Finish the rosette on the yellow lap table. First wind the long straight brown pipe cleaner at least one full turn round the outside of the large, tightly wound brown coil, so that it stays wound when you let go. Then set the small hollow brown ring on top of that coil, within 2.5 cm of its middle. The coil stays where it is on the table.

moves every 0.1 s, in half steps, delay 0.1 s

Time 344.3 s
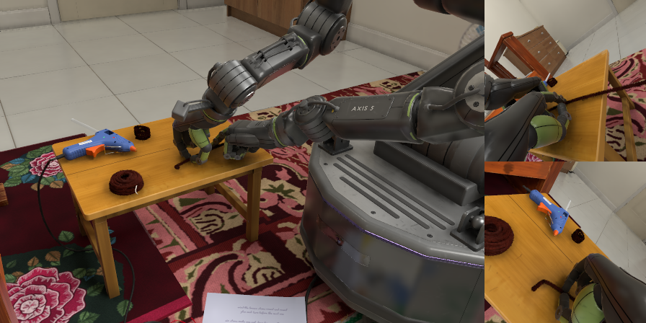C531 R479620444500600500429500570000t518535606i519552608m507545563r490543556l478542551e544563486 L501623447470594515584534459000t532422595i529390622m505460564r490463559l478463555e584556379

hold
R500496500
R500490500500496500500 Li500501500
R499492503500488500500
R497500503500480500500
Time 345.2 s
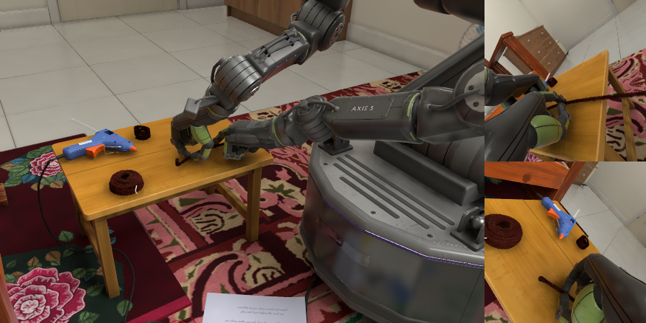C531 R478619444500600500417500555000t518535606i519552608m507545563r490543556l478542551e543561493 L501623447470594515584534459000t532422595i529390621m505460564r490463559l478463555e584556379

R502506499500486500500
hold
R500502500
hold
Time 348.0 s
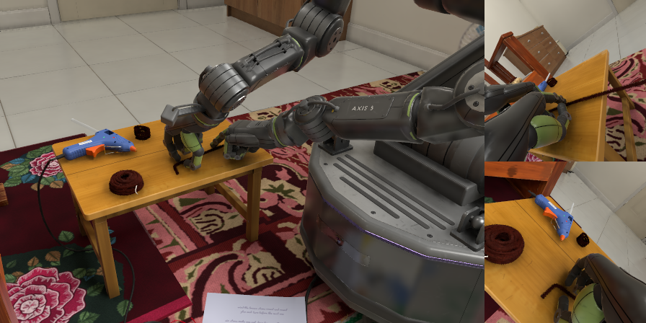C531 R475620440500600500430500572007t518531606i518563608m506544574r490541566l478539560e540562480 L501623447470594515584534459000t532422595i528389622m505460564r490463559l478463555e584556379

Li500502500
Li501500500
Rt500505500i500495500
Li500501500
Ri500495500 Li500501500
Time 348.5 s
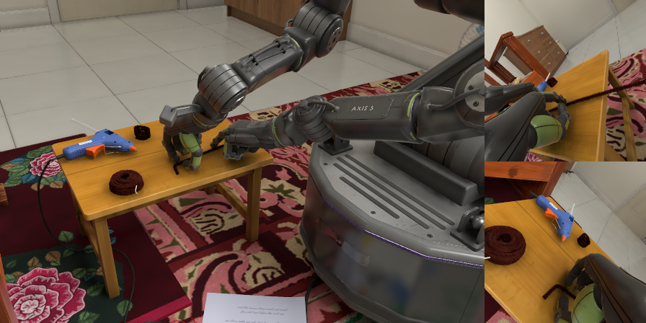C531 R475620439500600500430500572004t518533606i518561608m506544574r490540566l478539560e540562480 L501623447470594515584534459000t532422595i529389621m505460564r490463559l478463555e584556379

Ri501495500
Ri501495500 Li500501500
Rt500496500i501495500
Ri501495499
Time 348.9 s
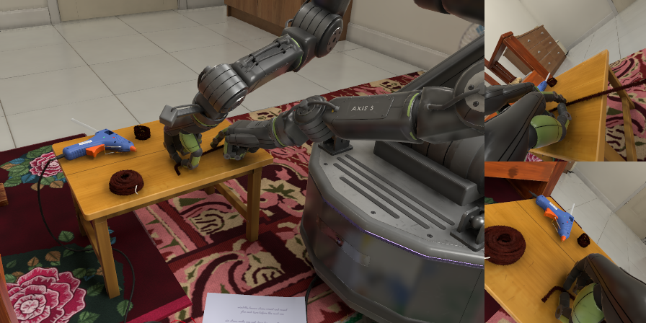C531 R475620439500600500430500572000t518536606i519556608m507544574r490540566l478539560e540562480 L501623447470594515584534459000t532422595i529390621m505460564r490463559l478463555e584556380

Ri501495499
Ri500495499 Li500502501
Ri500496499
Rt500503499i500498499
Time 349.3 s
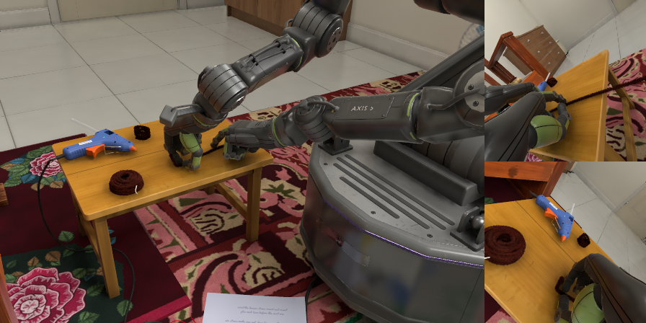C531 R475620439500600500430500572001t518532606i519551608m507544574r490540566l478539560e541562480 L501623447470594515584534459000t532422595i529390621m505460564r490463559l478463555e584556380

Rt500506498i501496497m500500498r500500498l501500498
Rt500509496i501494495m500500497r500500497
Ri501493495m500500497l501500497
R500500500500492500500t501508496m500500497r500500497
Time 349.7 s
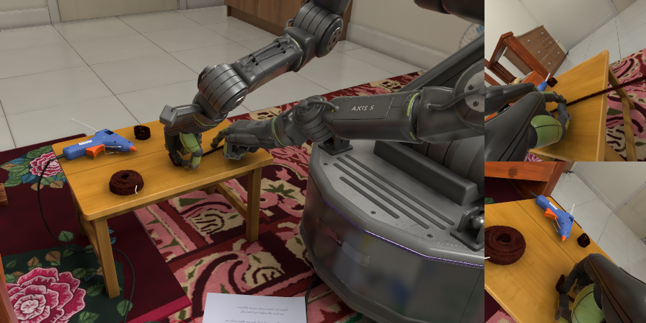C531 R475620439500600500430500572000t518534606i519551608m507544572r490540564l479539558e541562480 L501623447470594515584534459000t532422595i529390621m505460564r490463559l478463555e584556380

R500498500500476500500m500500497r500500497l501500497
R499500503500462500500m500500497e493496548 Li500501501
R497500503501454502500i497493496m500500497r500500497l500500498
R499500503500462500500m500500497l500500498
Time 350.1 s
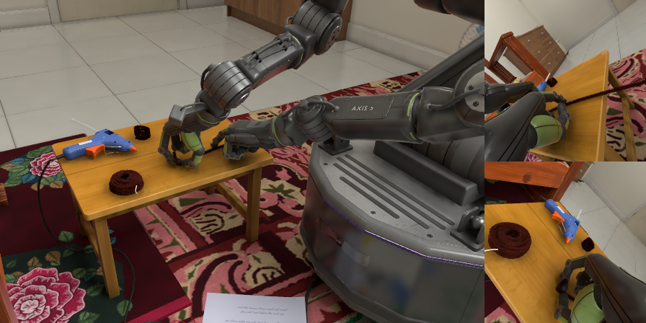C531 R475620440500600500417500556000t519534606i524550608m507544568r490540561l479539555e540561489 L501623447470594515584534459000t532422595i529390622m505460564r490463559l478463555e584556379

Rm500500497r500501497l500500498 Li500501500
Rt500508496i500492495m500500497l500501498 Li500500499
Rm500500497r500501498
Rm500501498r500501499l500501499 Li500501500
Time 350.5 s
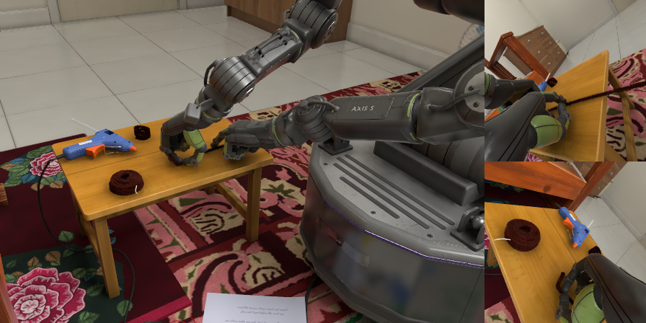C531 R475620440500600500411500545000t518534607i520551608m507544565r490541558l479540552e540561491 L501623447470594515584534459000t532422595i529390621m505460564r490463559l478463555e584556379

Rr500501499l500501499
R500502500m500501499 Li500502501
R500502500500480500500r499501499l500501499
R503502501501448502500r499501499
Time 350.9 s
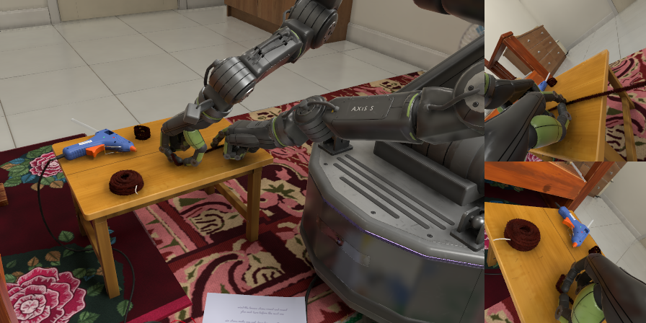C531 R474620440500600500409500541000t518534607i520551608m507545563r490542556l478541551e539560493 L501623447470594515584534459000t532422595i529390621m505460564r490463559l478463555e584556379

R507502508501422502500r500502499e480466592
R514500509500410500500e471450606
R519500514499408498500r500501500e464438600
R520502513499412498500e459432587
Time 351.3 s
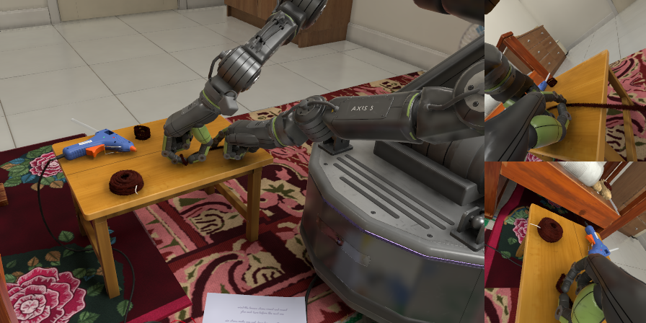C531 R476620441500600501401500489000t518534607i520551608m507545562r490543556l478542551e536555508 L501623447470594515584534459000t532422595i529390621m505460564r490463559l478463555e584556379

R518502512500426500500 Li499501501
R512500508498448501500
R506500504498472501500
R501502502500490500500
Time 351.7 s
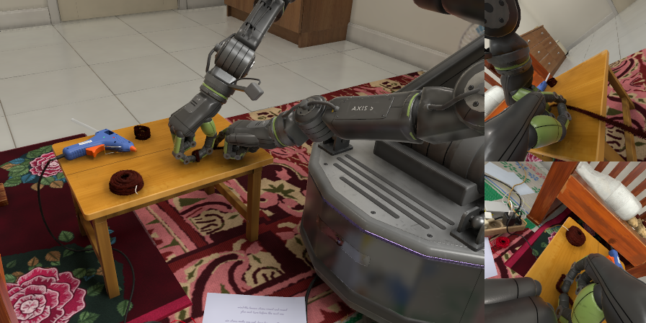C531 R479620443499600500417500444000t518534607i520551608m507545562r490543556l478542551e528542521 L501623448470594515584534459000t532422595i528390622m505460564r490463559l478463555e584556379

R500502500499514498500
R498502501499546498500
R495502498498570501500 Li500501500
R486500493501580502500e543560435
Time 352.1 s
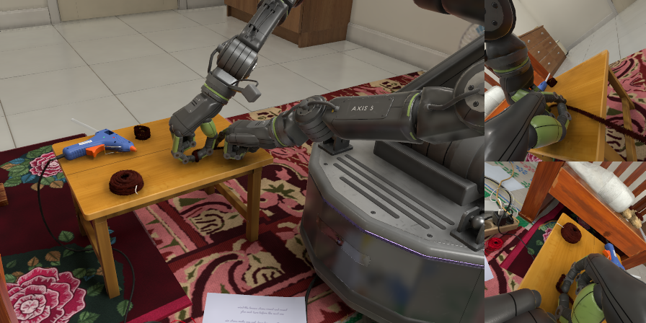C531 R479620443500600500405500468000t518534607i520551608m507545562r490543556l478542551e534549517 L501623448470594515584534459000t532422595i528390622m505460564r490463559l478463555e584556379

R478500489500572500500e523548428
R469500482500548500500
R468502480501526502500
R474502482
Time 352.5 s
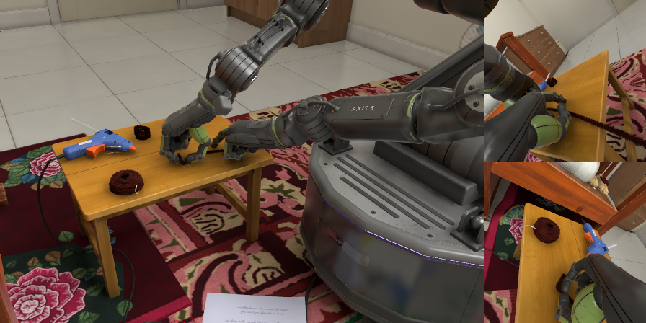C531 R474620440500600500400500504000t518534607i520551608m507545562r490543556l478542551e537555506 L501623447470594515584534459000t532422595i529390621m505460564r490463559l478463555e584556379

R482502488
R491502495500500500500
hold
hold
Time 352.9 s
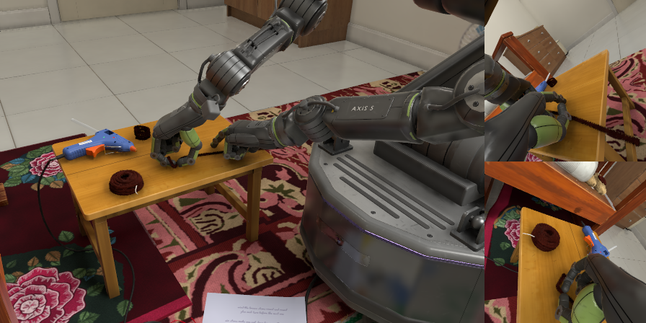C531 R471620438500600500400500507000t518534607i520551608m507545562r490543556l478542551e535557501 L501623447470594515584534459000t532422595i529390621m505460564r490463559l478463555e584556379

hold
Rt500507496i500494495m500500501r500499501l500500501
Rt500503498i499501498m500499505r500498503l500500503
Rt500498499i498509499m500498510r500499505l501498506
Rt500496501i499511500r500498505l501498507
Rt500496500i499510500r500499504 Li500502501
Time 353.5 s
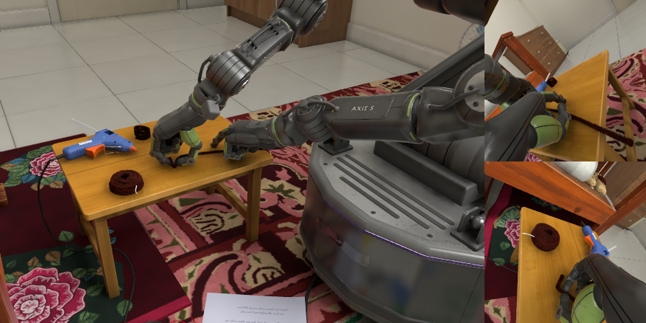C531 R471620438500600500400500507000t518535606i519554607m507544567r490542559l478541554e535557501 L501623447470594515584534459000t532422595i529390621m505460564r490463559l478463555e584556379

Ri499505501m500500502r500500502l501499503
Rt500499500m500500502r500500502l500500501
Rr500500502l500500501
R503496501500506500500i500499500r500500502
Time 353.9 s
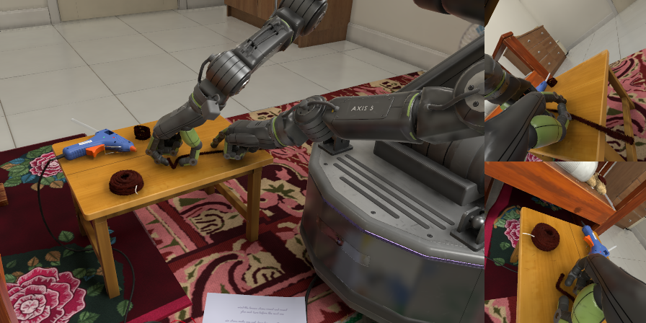C531 R471620438500600500400500507008t518531606i518564608m507543574r490541564l478539559e535557501 L501623447470594515584534459000t532422595i529390622m505460564r490463559l478463555e584556379

R505488502500518500500r500500502
R509486507500536500500 Li500501500
R514488509500554500500
R518494512500568500500
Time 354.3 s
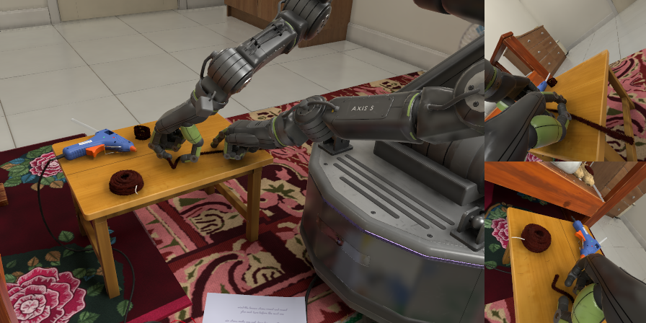C531 R473617440500600500405500531008t518530607i518563608m507543574r490541566l478539560e538559496 L501623447470594515584534459000t532422595i529390621m505460564r490463559l478463555e584556379

R519498514500578500500e517518433
R519502514500582500500e511514429
R518504512500578500500e509508430
R515508511500564500500e505504442
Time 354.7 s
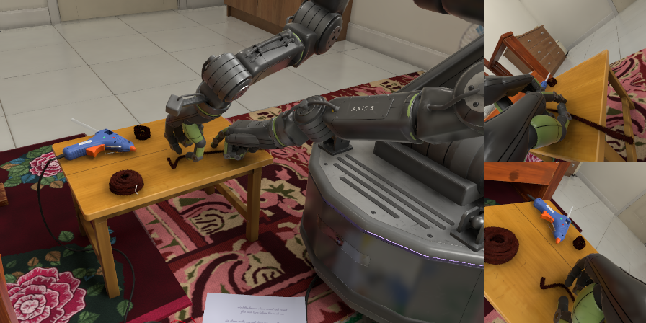C531 R477617443500600500438500578008t518530607i518563608m507543574r490541566l478539560e542563481 L501623447470594515584534459000t532422595i529390621m505460564r490463559l478463555e584556379

R510514509501544502500
R506516504500526500500
R503516501
hold
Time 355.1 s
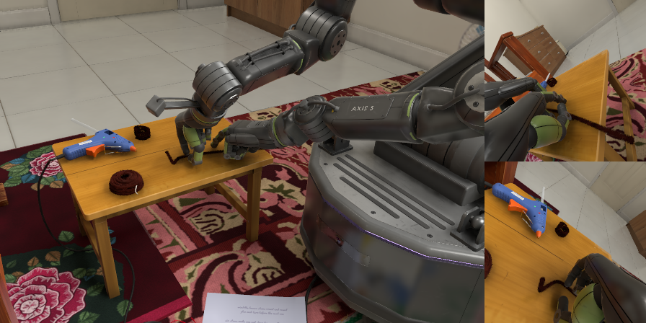C531 R478619444499600500457500590007t518530607i518562607m507543574r490541566l478539560e542563476 L501623447470594515584534459000t532422595i529390621m505460564r490463559l478463555e584556379

R502510499i500501501
R502510499
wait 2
Ri499502503
R502506499
R502502499 Li500501501
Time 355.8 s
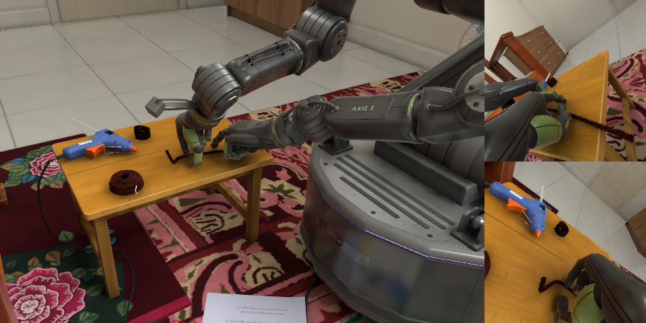C531 R478620444499600500457500590007t518531607i518562606m507543574r490541566l478539560e542563475 L501623447470594515584534459000t532422595i529390621m505460564r490463559l478463555e584556379

R505498502500500500500i499502503
R514498518500506500500
R519500527499512498500
R514500520 Li501500500
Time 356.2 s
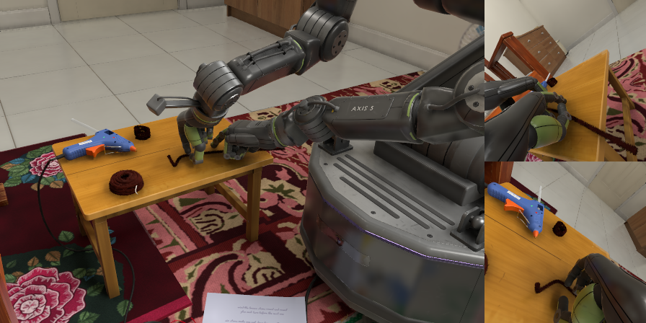C531 R480619446499600500460500592008t518531607i517564609m507543574r490541566l478539560e544563477 L501623447470594515584534459000t532422595i529390622m505460564r490463559l478463555e584556379

R505502507500504500500 Li500499500
R501502502i500500499
Ri500499499 Li500501500
Ri500499499 Li500502500
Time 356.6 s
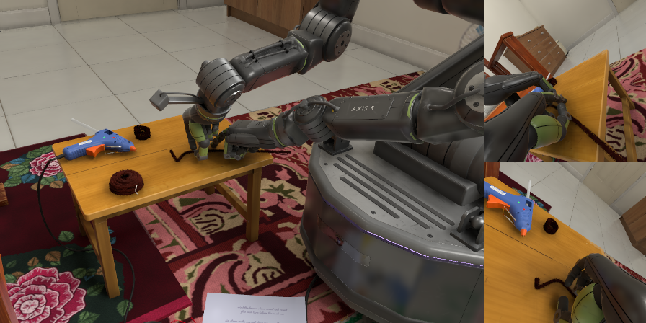C531 R481618448500600500463500593008t518530607i517564609m507543574r490541566l478539560e545563478 L501623447470594515584534459000t532422595i529389622m505460564r490463559l478463555e584556379

Ri500499499 L501500502
R501502502500502500500 L504496500i500501500
R503500503500508500500 L512492502
R507498508500516500500 L523492504
